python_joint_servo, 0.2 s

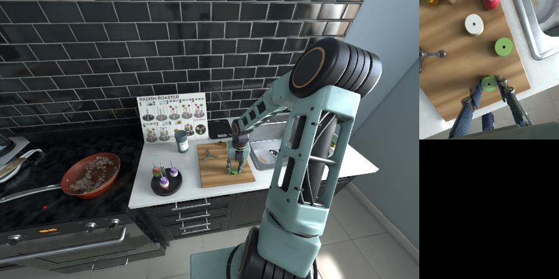R joints 34 34 29 118 -28 35 24, 449 -74 35, 0 0 -100, -17 -99 0, 40. Torso joints 442. Base. Camera 3 123 670, 74 -11 -67, -14 -99 0
arm.servo_j([0.591, 0.586, 0.499, 2.058, -0.481, 0.608, 0.411])
arm.gripper.move(0.040)
torso.move(0.442)
base.move(0.000, 0.000, 0.000)

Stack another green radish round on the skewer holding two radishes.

arm.servo_j([0.615, 0.537, 0.532, 2.057, -0.440, 0.655, 0.383])
arm.gripper.move(0.035)
